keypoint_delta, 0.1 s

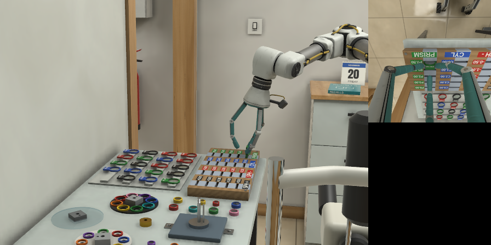R 196 484 1637, -22 98 5, -66 -11 -74, 34, tips 0 -24 200, 21 12 200, -19 11 199. Base. Camera 542, 0 24 97, 100 0 0

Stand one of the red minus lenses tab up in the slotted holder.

R495495501504501503498500496t500500500i500500500m499500500 B500500500
